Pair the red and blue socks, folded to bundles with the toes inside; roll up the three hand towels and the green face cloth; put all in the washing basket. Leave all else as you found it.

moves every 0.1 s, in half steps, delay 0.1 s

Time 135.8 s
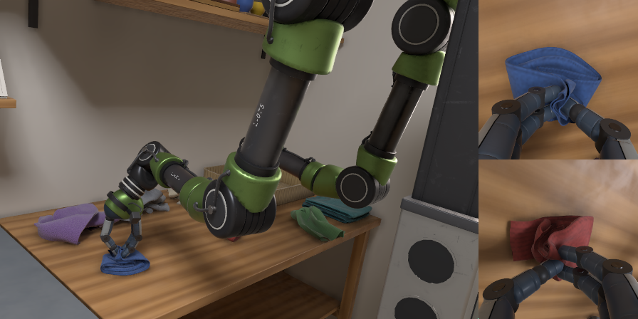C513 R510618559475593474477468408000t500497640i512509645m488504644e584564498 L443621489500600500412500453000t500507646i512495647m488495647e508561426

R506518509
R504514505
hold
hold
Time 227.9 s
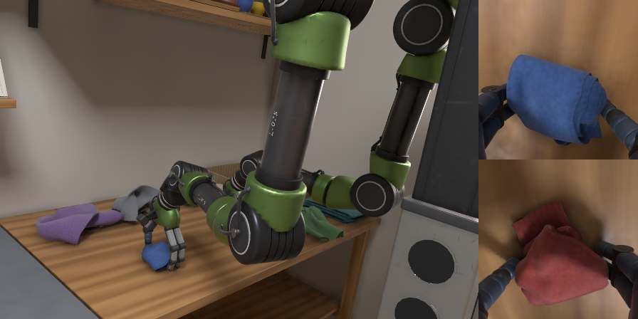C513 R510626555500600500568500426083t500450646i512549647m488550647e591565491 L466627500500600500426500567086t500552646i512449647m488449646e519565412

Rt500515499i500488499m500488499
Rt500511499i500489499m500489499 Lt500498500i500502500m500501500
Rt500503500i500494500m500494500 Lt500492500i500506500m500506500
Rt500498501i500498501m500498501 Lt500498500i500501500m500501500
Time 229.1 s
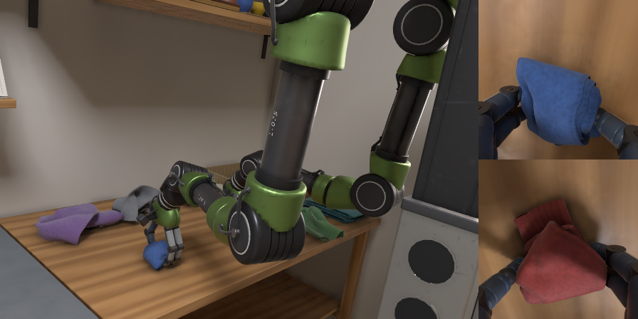C513 R510626555500600500568500426069t500456646i512542647m488543647e591565491 L466627500500600500426500567042t500529644i512469646m488470646e519565412

Lm500502500
Rt500503500i500498500m500498500 Lt500501500i500500501m500500501
Rt500510499i500493499m500493499 Lt500507501i500495501m500494501
Rt500516498i500488499m500488499 Lt500512500i500490500m500488500
Rt500516497i500487498m500487498 Lt500513500i500489500m500488500
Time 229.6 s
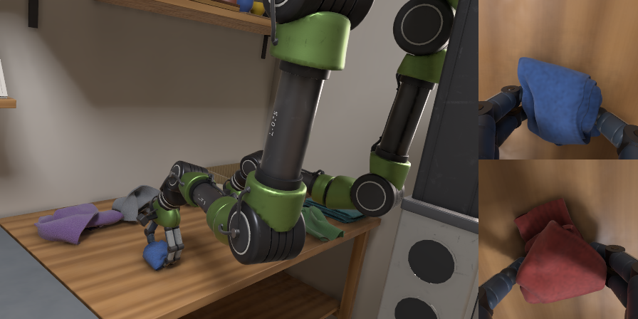C513 R510626555500600500568500426065t500459646i512541647m488542647e591565491 L466627500500600500426500567044t500530645i512469647m488470647e519565412

Rt500510499m500490499
Rt500500501i500497500m500497500
Rt500496502i500501501m500500501
Ri500501501
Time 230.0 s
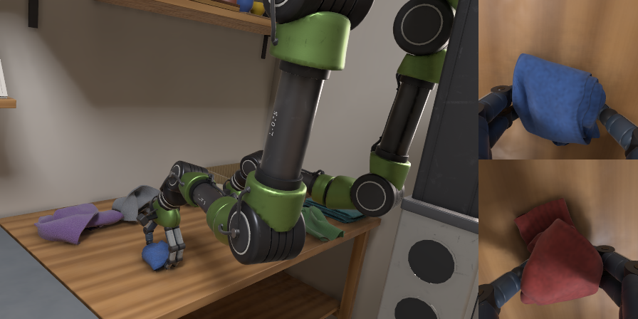C513 R510626555500600500568500426039t500473644i512529645m488530645e591565491 L466627500500600500426500567067t500543645i512459647m488459647e519565412

Lt500497500i500502500m500502500
Rt500496500i500503500m500503500 Lt500492500i500506500m500506500
Rt500493500i500506500m500506500 Lt500487499i500510499m500510499
Rt500492500i500507500m500507500 Lt500488499i500510499m500510499
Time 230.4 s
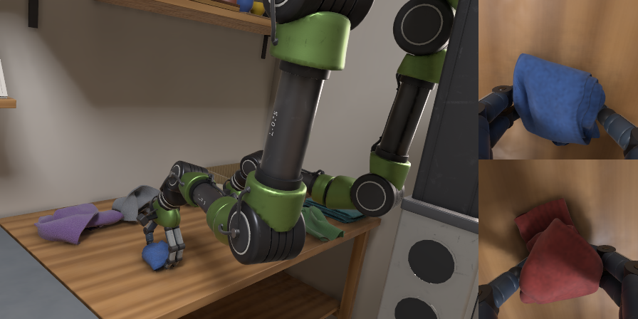C513 R510626555500600500568500426047t500467645i512532646m488532646e591565491 L466627500500600500426500567060t500538645i512462647m488462647e519565412

Li500508499m500508499
Lt500496500i500505500m500505500
Rt500499500 Li500504500
Lm500502500
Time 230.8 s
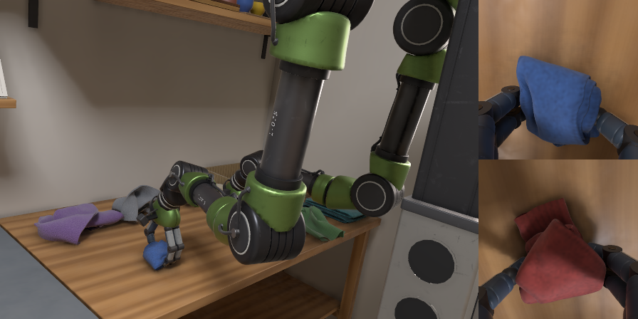C513 R510626555500600500568500426059t500461645i512537646m488538646e591565491 L466627500500600500426500567041t500529645i512471646m488471646e519565412

Rt500503500i500498500m500498500 Lt500500501i500501500m500501500
Rt500509499i500494500m500494500 Lt500504501i500496501m500497501
Rt500514498i500489499m500489499 Lt500508501i500493501m500493501
Lt500509500i500492500m500492500
Rt500503500i500496500m500496500 Lt500506500m500494500
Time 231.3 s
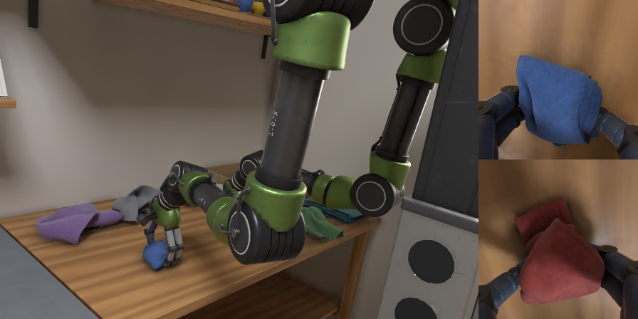C513 R510626555500600500568500426043t500471644i512530646m488531646e591565491 L466627500500600500426500567049t500534646i512467647m488468647e519565412

Rt500500501i500498501m500498501
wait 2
Rt500499500i500499500 Lt500497500i500502500m500502500
Rt500497501i500502500m500502500 Lt500492499i500506500m500506499
Rt500495501i500505500m500504500 Lt500486497i500510498m500511498
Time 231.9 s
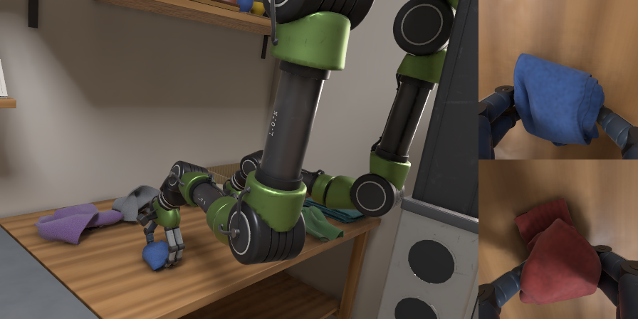C513 R510626555500600500568500426038t500472645i512527647m488528647e591565491 L466627500500600500426500567057t500537646i512463646m488464647e519565412

Rt500495501i500505500m500505500 Lt500487497i500511498m500511498
Rt500496500i500504500m500505500 Lt500492499i500507499m500507499
Lt500498501
Li500502501m500501501
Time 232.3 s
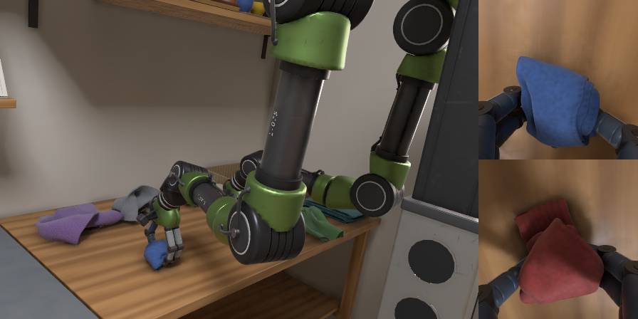C513 R510626555500600500568500426047t500467646i512532647m488531647e591565491 L466627500500600500426500567034t500525643i512473645m488474645e519565412

Lt500501501m500501501
Rt500503500i500498500m500498500 Lt500501501i500500501m500500501
Rt500509498i500493499m500493499 Lt500504501i500497501m500497501
Rt500515496i500489498m500489498 Lt500507501i500495501m500494501
Rt500515496i500488498m500488498 Lt500507500i500494500m500494500
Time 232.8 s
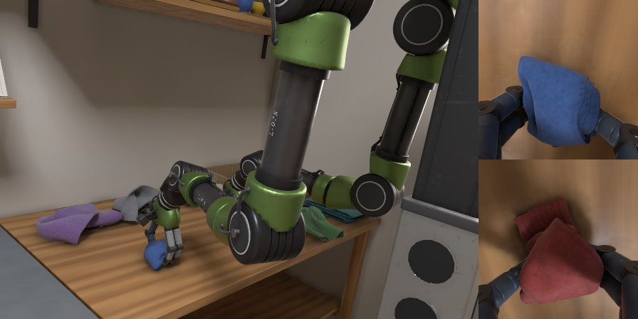C513 R510626555500600500568500426041t500471645i512529646m488530646e591565491 L466627500500600500426500567036t500527645i512473646m488474646e519565412

Rt500508499i500492499m500492499 Lt500505500i500495500
Rt500502501i500496500m500496500 Li500495500m500498500
Rt500499502
Rt500499502i500500501m500500501
Rt500499501
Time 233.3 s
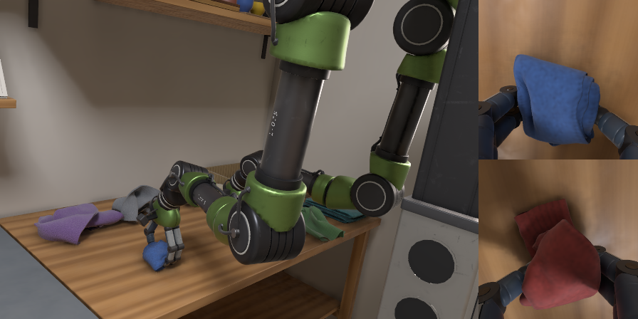C513 R510626555500600500568500426023t500481643i512520645m488521645e591565491 L466627500500600500426500567047t500533645i512468646m488469646e519565412

Rt500499501
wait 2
Rt500499500 Lt500498500i500501500m500502500
Lt500492498i500506499m500506499
Lt500486497i500511498m500511498
Ri500500501m500500501 Lt500485496i500512498m500512497
Lt500487497i500511498m500511498
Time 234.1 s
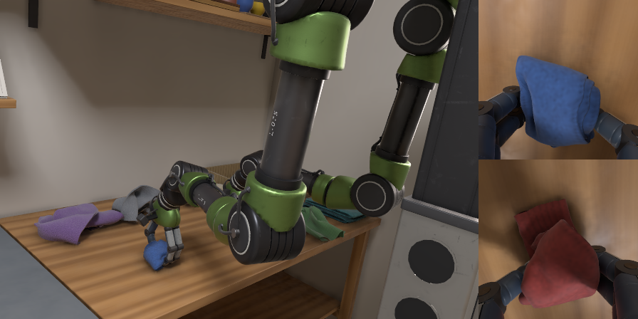C513 R510626555500600500568500426026t500478645i512521646m488522646e591565491 L466627500500600500426500567036t500526644i512472646m488474646e519565412

Lt500494499i500507499m500506499
Lt500499501i500503500m500503500
Lt500501502i500501501m500501501
R501494498 L501492498t500502502i500500501m500499501
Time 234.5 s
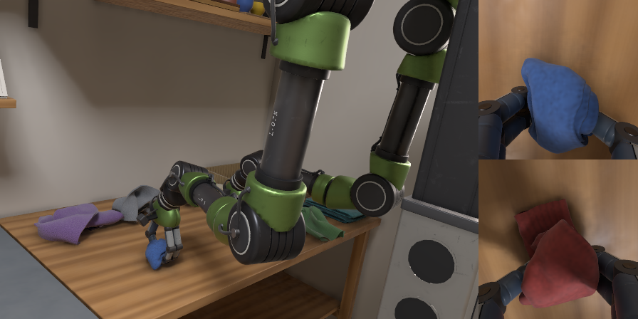C513 R510626555500600500568500426026t500478645i512521647m488522647e591565491 L466627500500600500426500567018t500517642i512481644m488483644e519565412

R503482499 L501482498t500502501i500499501m500499501
R503472499 L501472498t500502501m500499501
R503468499 L501466498
R501466498 L501466498t500501501
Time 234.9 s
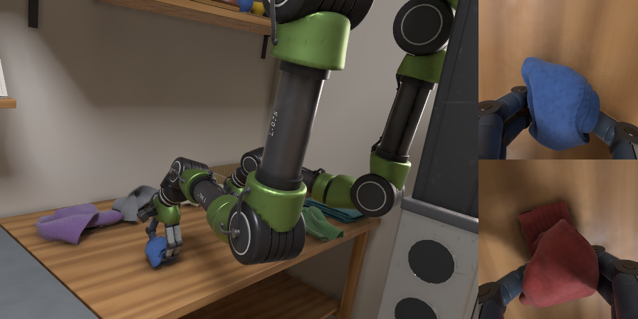C513 R510624555500600500568500426026t500478645i512521647m488522647e591565491 L466624500500600500426500567021t500519644i512479646m488481645e520565411

R501466498 L503466499t500501501i500499501m500500501
R500464500 L503464499
R500462500 L501460498
R501458498 L501458498i500501500
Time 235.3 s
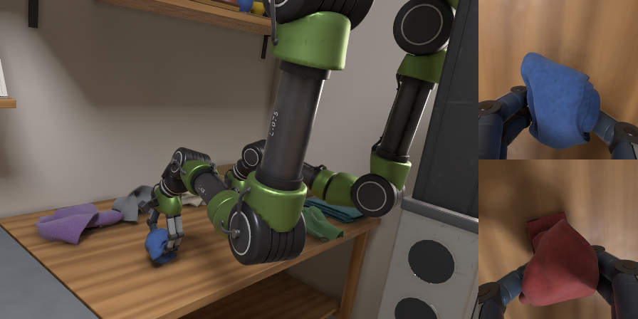C513 R510618555500600500568500426026t500478645i512521647m488522647e591565491 L467618500500600500426500567024t500521645i512478647m488481647e520565411

R501456498 L501456498
R501462498 L501464498
L501478498
hold
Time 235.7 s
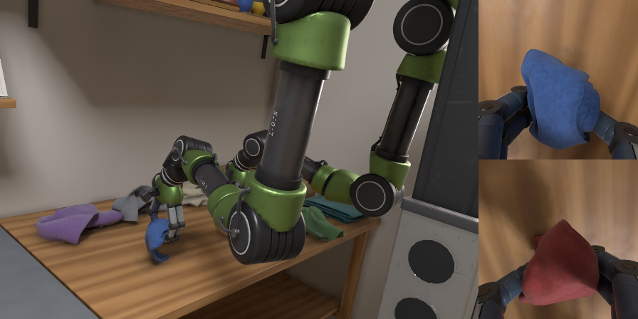C513 R510611555500600500568500426026t500478645i512521647m488522647e591565491 L467611500500600500426500567024t500521645i512479647m488481647e519565412

hold
R501498498
L501498498
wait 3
R500470500504502505500 L502470501504500505500
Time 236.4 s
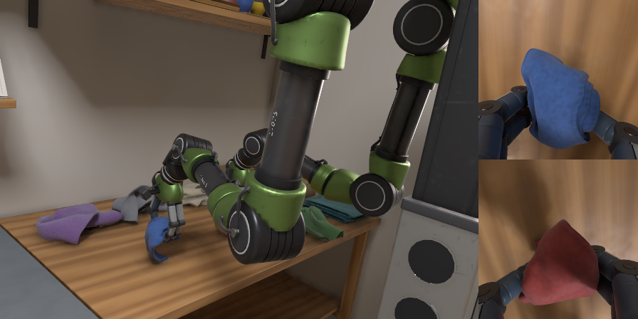C513 R510610555500600500568500426026t500478645i512521647m488522647e591565491 L467610500500600500426500567024t500521645i512479647m488481647e519565412

R499440502508506510500 L501440506509500508500
R497418501510508514500 L503418507511500512500
R497412501510508514500 L503414507511500512500
R497412501510508514500 L501414506511500512500
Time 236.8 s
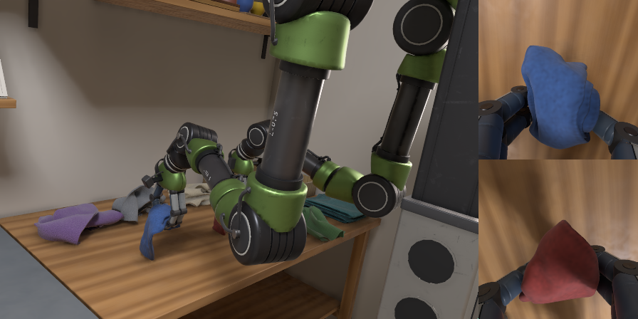C513 R509603556495600503566506425026t500478645i512521647m488522647e592565490 L466603501496600504426494567024t500521645i512479647m488481647e520565411

R499414502510510514500 L501414506511500512500
R498414503510510514500 L501412506511500512500
R497414501510510514500 L503412507511500512500
R497412501511510512500 L502412508511500512500
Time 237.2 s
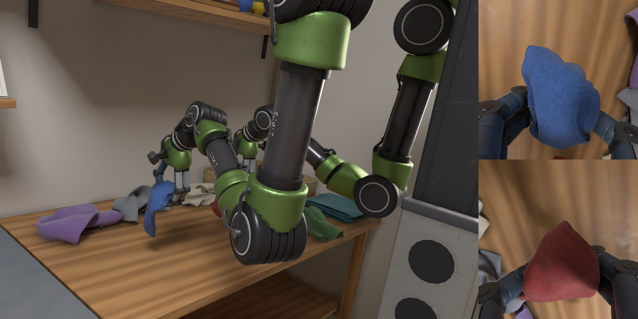C513 R508586557486598511560517422026t500478645i512521647m488522647e592565490 L466586503488599512427483566024t500521645i512479647m488481647e520565411

R497412501510510514500 L501414506510500514500
R496412502510508514500 L501414506512500515500
R497418501510508514500 L501418506511500512500
R499442502 L502442504509500508500
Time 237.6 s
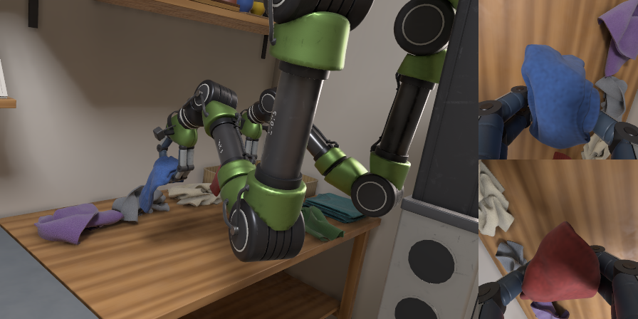C513 R508573557480597517554525420026t500478645i512521647m488522647e591565491 L466573504481597517428474565024t500521645i512479647m488481647e520565413

L502470501
hold
hold
hold
